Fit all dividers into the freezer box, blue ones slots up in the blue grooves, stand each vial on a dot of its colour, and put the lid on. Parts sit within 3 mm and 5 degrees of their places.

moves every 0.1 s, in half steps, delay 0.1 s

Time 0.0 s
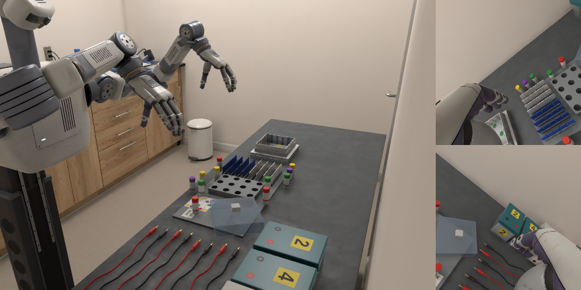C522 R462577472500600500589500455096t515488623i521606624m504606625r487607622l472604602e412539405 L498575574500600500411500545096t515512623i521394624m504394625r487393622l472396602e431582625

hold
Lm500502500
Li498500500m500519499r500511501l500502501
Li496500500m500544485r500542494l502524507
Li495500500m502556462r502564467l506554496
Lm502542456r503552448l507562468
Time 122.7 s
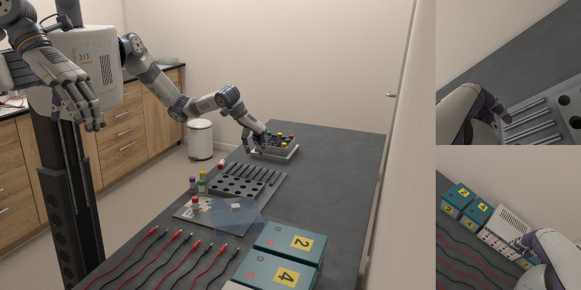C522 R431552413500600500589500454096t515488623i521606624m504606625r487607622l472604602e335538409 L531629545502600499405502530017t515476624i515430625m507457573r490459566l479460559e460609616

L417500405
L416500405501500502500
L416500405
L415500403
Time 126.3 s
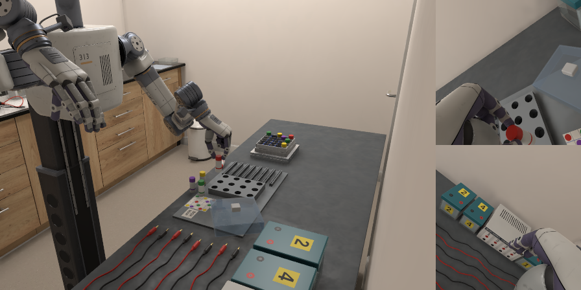C522 R431552413500600500589500454096t515488623i521606624m504606625r487607622l472604602e335538409 L502619520500600500405500530007t515469624i516438625m507457567r490460560l479460554e460614596

L566500604m500500497r500499498l500499498
L566500604
L566500602
L568500602m500499499r500499499l500499499
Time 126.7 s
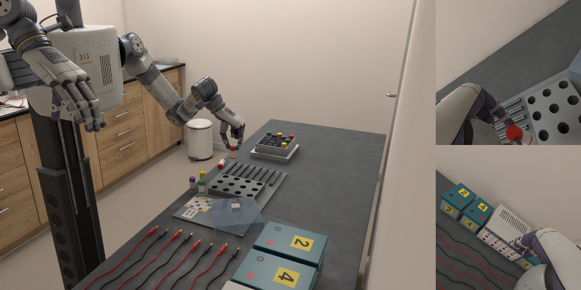C522 R431552413500600500589500454096t515488623i521606624m504606625r487607622l472604602e335538409 L514619540501600499405501530007t515469624i516438625m507457564r490459557l478459552e459610614

L568500604
L569500605
L566500604m500499499r499499499
L566500604499500498500
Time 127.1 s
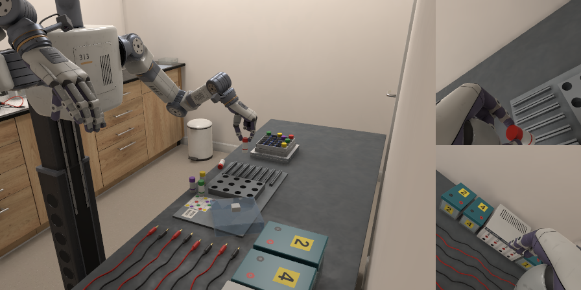C522 R431552413500600500589500454096t515488623i521606624m504606625r487607622l472604602e335538409 L527619559501600500405501530007t515469624i516438625m507456563r490458557l478458551e458604628

L566500604
L566500602
L566500604
L566502602
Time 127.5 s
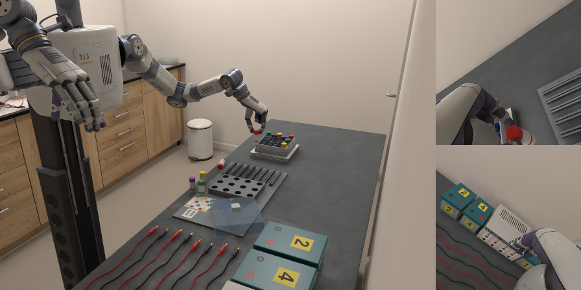C522 R431552413500600500589500454096t515488623i521606624m504606625r487607622l472604602e335538409 L539619579501600499405502530008t515469624i516438625m507455562r489458556l478458551e456597639

L566502602
L561504593
L554506583
L539508560
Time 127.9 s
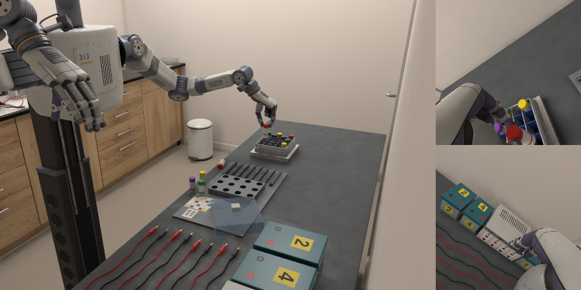C522 R431552413500600500589500454096t515488623i521606624m504606625r487607622l472604602e335538409 L551620599501600499405501530008t515469624i516438625m507455562r489458556l478458551e457592644

L525508539
L511506518
hold
hold
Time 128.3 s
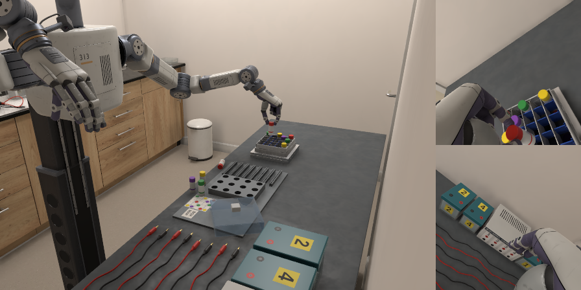C522 R431552413500600500589500454096t515488623i521606624m504606625r487607622l472604602e335538409 L557621607501600499405502530008t515469624i516438625m507455562r489458556l478458551e458590645

hold
L498516501
L496530501501500498500
L496546501
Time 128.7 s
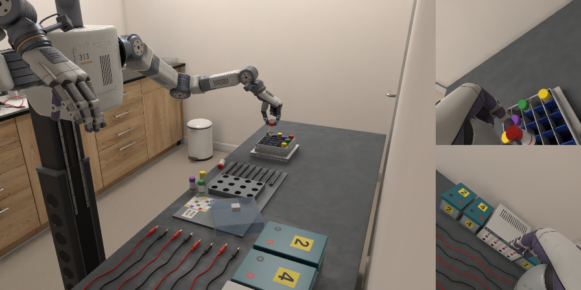C522 R431552413500600500589500454096t515488623i521606624m504606625r487607622l472604602e335538409 L557623607502600499405502530008t515469624i516438625m507455562r489458556l478458551e458590645

L500554500t502489497r500499500
L500556500
L499554498
L500542500
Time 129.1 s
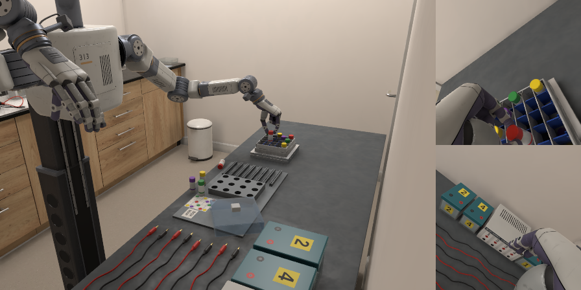C522 R431552413500600500589500454096t515488623i521606624m504606625r487607622l472604602e335538409 L557633608503600500405503530008t516469624i516438625m507455562r490457556l478458551e456593643

L499530498
hold
L500504500
L500500500
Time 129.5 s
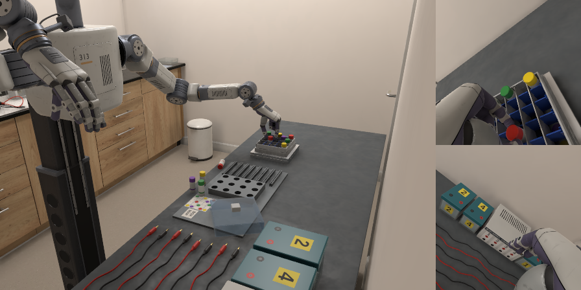C522 R431552413500600500589500454096t515488623i521606624m504606625r487607622l472604602e335538409 L557638607503600500405503530008t516469624i516438625m507455562r490457556l478458551e455595642

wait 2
L500500500t501494499i501506499
Lt500501500i500501500
Lt500502500i500498500
L500494500t500504500i500496500
L498478499
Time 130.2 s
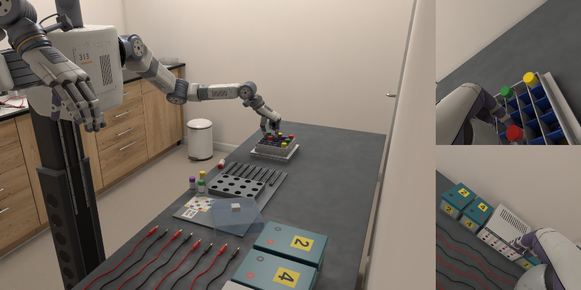C522 R431552413500600500589500454096t515488623i521606624m504606625r487607622l472604602e335538409 L557638607503600500405503530010t516471624i516437626m507455562r490457556l478458551e455595642

L493462491t500499500i500499500m500500501
L471456464501500502500t500503500i500496500m500501505r500500503l500501501
L448462433t499503500i499496500m500501506r500502506l501502505
L429476410m500500506r500501504l500501504
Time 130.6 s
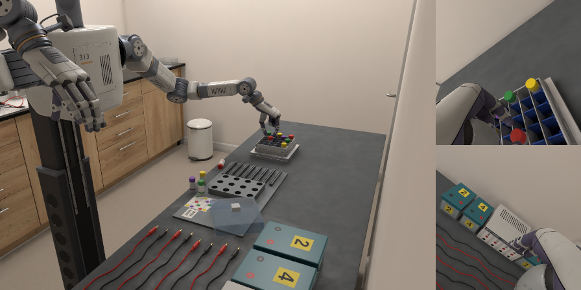C522 R431552413500600500589500454096t515488623i521606624m504606625r487607622l472604602e335538409 L555632605503600500405502530013t516473624i516434626m507455564r490457557l478458551e455594643

L423488401m500500506r500502506l501501506
L423496401m500501505
L423500401r500502503l501501503
L423500401m499500502r500500502
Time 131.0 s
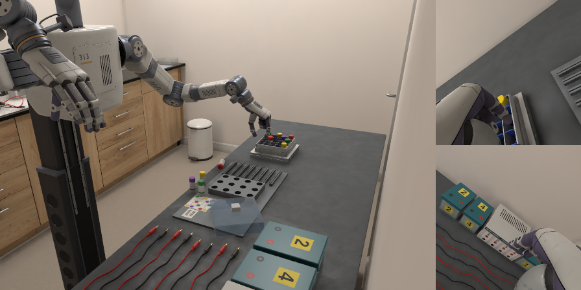C522 R431552413500600500589500454096t515488623i521606624m504606625r487607622l472604602e335538409 L541629587502600500405502530018t515476624i515430626m507456572r490459564l478460558e451599641

L423500401499500502500m499500502l500500501
L423500401r500500501
L422500399m500500501
L423500401
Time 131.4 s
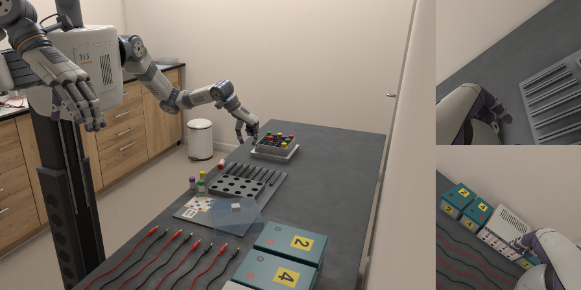C522 R431552413500600500589500454096t515488623i521606624m504606625r487607622l472604602e335538409 L527629569502600500405502530018t515476624i515430626m506457574r490460566l478461559e449605635

L423500401
L423502401501500502500
L422500399
L423500401
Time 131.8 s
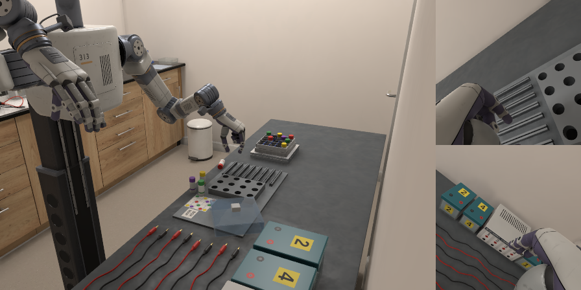C522 R431552413500600500589500454096t515488623i521606624m504606625r487607622l472604602e335538409 L512629550501600500405501530018t515476624i515430626m506457574r490460566l478461559e448613623

L423500403
L421502402
L423504401e489522416
L430510412
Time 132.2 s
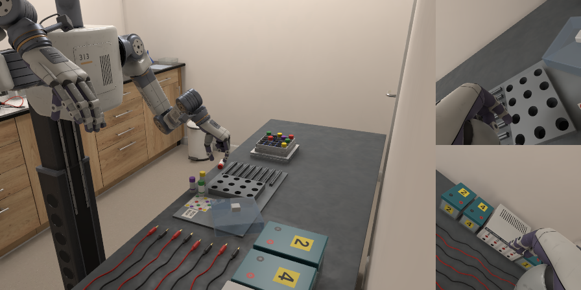C522 R431552413500600500589500454096t515488623i521606624m504606625r487607622l472604602e335538409 L498629531501600500405501530018t515476624i515430626m506457574r490460566l478461559e446619607

L441518423
L458524447501500502500
L477524469
L490516488
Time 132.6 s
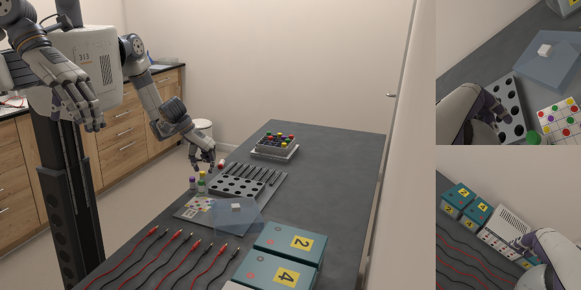C522 R431552413500600500589500454096t515488623i521606624m504606625r487607622l472604602e335538409 L486632516501600500405501530018t515476624i515430626m506457574r490460566l478461559e443622595

L497508497
hold
hold
hold
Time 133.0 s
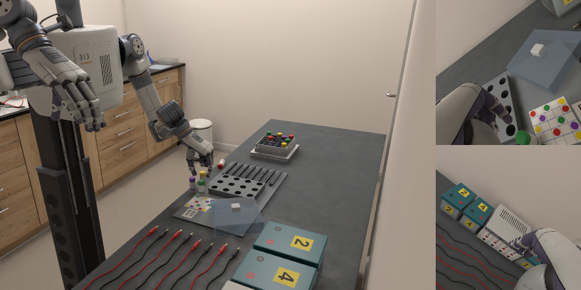C522 R431552413500600500589500454096t515488623i521606624m504606625r487607622l472604602e335538409 L485634514500600500405500530018t515476624i515430626m506457574r490460566l478461559e442622594

L500520500t500498500i500504499
L501538502t501494499i501508498m500500498r500500498l501500499
L501542502t500496500i500506500m500499500r500500501l501500500
L500526500t500497500m500500501r500500501
L500512500t499498501i499502501r500500501l500500501
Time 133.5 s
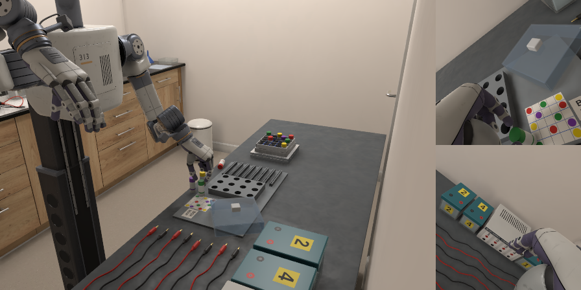C522 R431552413500600500589500454096t515488623i521606624m504606625r487607622l472604602e335538409 L485639514500600500405500530011t516472624i516436625m506457573r490460565l479461559e440623596

L500502500i500505500
L500482500t500496500i501506500
L501458502t500498499i500503499
L508424508t501492498i501506498m500500498r500500499l500500499e533492483
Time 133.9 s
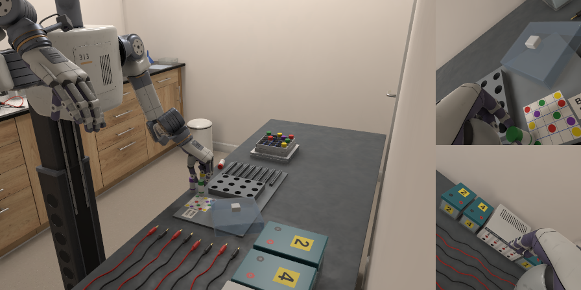C522 R431552413500600500589500454096t515488623i521606624m504606625r487607622l472604602e335538409 L485640514500600500405500530009t515472625i515438626m506457575r490460566l479461560e440623596

L521404523t501488497i501511496m500500497r500500497l500500497
L544410548t501486496i502512496l501500497
L565436571t501486496i502513496m500500497r500500497
L581464590500500500500m500500497r500500497l501499498
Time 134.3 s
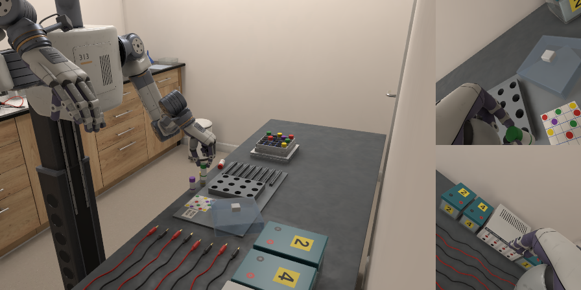C522 R431552413500600500589500454096t515488623i521606624m504606625r487607622l472604602e335538409 L488624518500600500405500530007t515470624i515439625m506457572r490460564l479461557e446621594

L584482595m500500497l501500498
L585496597m500500497r500500497l500500498
L584500595m500500497r500500497l500500498
L587500596499500498500
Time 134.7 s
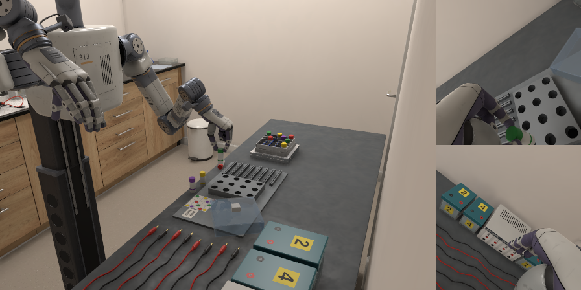C522 R431552413500600500589500454096t515488623i521606624m504606625r487607622l472604602e335538409 L504619536500600500405500530007t515470624i515439626m506456569r490460561l479460555e451617606

L587500596m500500497r500499497l500499498e511468576
L587500598
L584500595t502487497m500500497l500499498
L587500596
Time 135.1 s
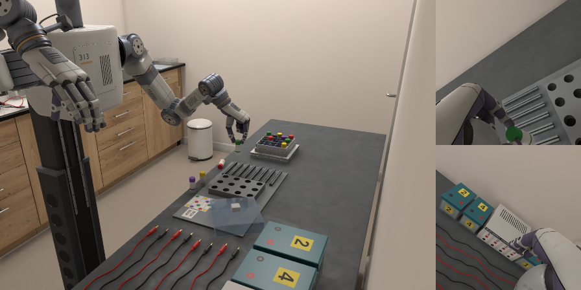C522 R431552413500600500589500454096t515488623i521606624m504606625r487607622l472604602e335538409 L520619554501600500405501530007t515470624i515439626m506456566r490459558l479459552e453611620

L587500596m500499498r500499499l500499499
L585500597
L585500597
L587500596499500498500t502487496r500498499
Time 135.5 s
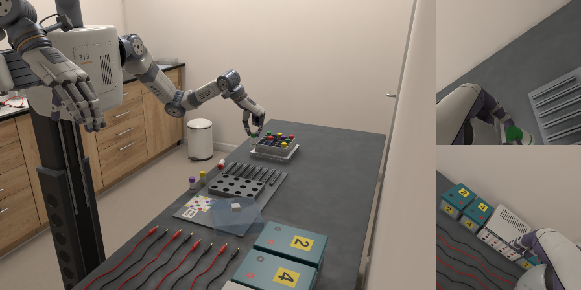C522 R431552413500600500589500454096t515488623i521606624m504606625r487607622l472604602e335538409 L536620572501600500405501530007t515470624i515439626m506455563r490459557l478458551e455605630

L584502593
L578502588
L569504578
L551508556
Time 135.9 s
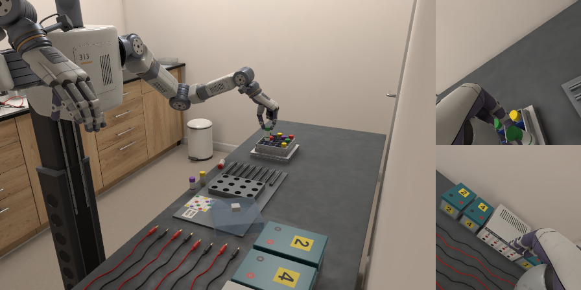C522 R431552413500600500589500454096t515488623i521606624m504606625r487607622l472604602e335538409 L552620591501600499405501530007t515469624i515439626m506455563r490457556l478458551e459599634

L532512535
L515508517
hold
L500500500501498498500
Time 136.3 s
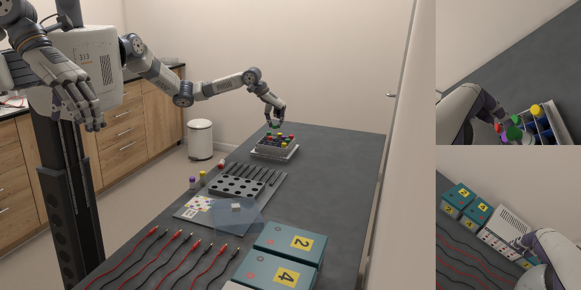C522 R431552413500600500589500454096t515488623i521606624m504606625r487607622l472604602e335538409 L559621599501600499405501530007t515469624i515439626m506455563r490457556l478458551e462596635

hold
hold
hold
L499514498501502502500
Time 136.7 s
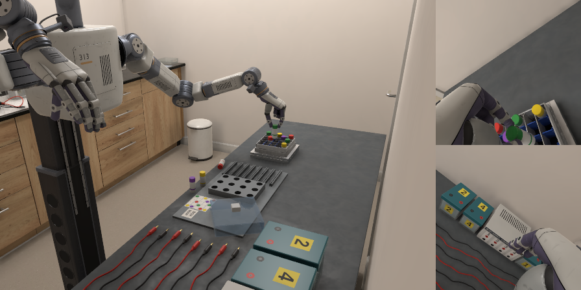C522 R431552413500600500589500454096t515488623i521606624m504606625r487607622l472604602e335538409 L559621599502600500404502530007t515469624i515439626m506455563r490457556l478458551e462597635

L499528498
L499544498502500501500
L499552498
L499556498
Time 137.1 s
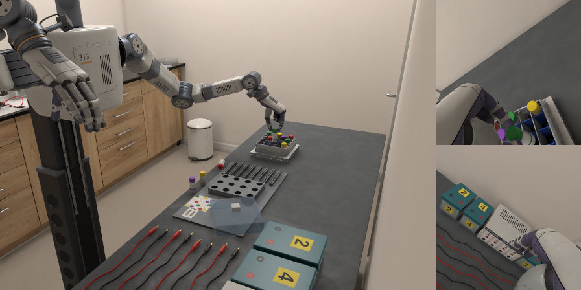C522 R431552413500600500589500454096t515488623i521606624m504606625r487607622l472604602e335538409 L559627599501600501405501530007t515469624i515439626m506455563r490457556l478458551e461598634

L500554500
L500542500
L498530501
L500514500
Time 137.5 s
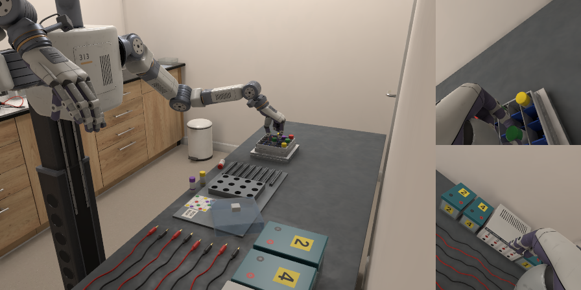C522 R431552413500600500589500454096t515488623i521606624m504606625r487607622l472604602e335538409 L559636599501600501405501530007t515469624i515439626m506455563r490457556l478458551e459600633

hold
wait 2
L500502500t501493498i501507498
Lt500500501i500501500
L500500500t500502500i500498500
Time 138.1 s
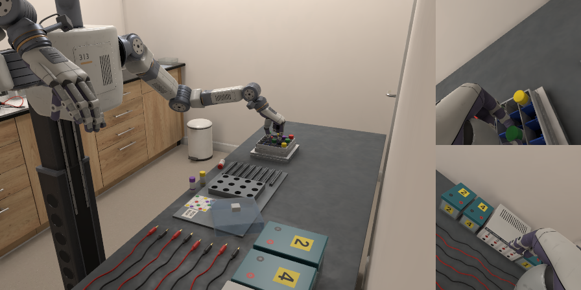C522 R431552413500600500589500454096t515488623i521606624m504606625r487607622l472604602e335538409 L559637599501600501405501530008t515470624i515439626m506455563r490457556l478458551e459601632

L500496500t500504500i500496500
L500480500t500505499i500494499m500500502r500501502l500501501
L494464493498502501500t500501500i500498500m500499503l500500503
L469456471t500503500i500495500m500500505r500502506l500501504
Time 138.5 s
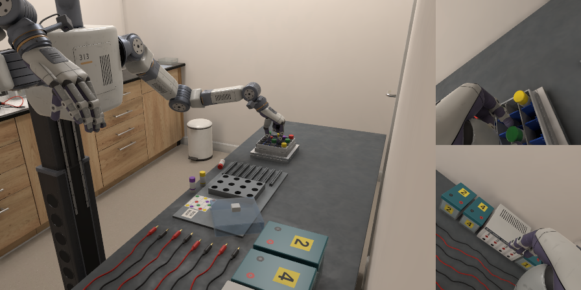C522 R431552413500600500589500454096t515488623i521606624m504606625r487607622l472604602e335538409 L559637599501600501405501530014t515474624i515435625m506455563r490457556l478458551e459601632

L439460446500504500500m500503505r500501504
L418474429500506500500m500501506l501502505
L410486423501506502500m500500505r500502503
L409496419499506502500r500502503
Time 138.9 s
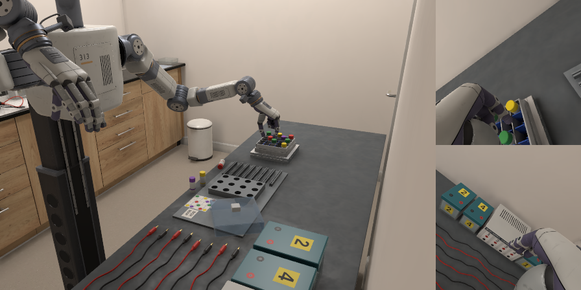C522 R431552413500600500589500454096t515488623i521606624m504606625r487607622l472604602e335538409 L550629590502600501405501532017t515476624i515430626m507457570r490459561l478460556e455602634

L409498419m500500502r500501503l500500502
L409502419501506502500m500500502
L409500419501506502500r500499502
L409500419500506500500
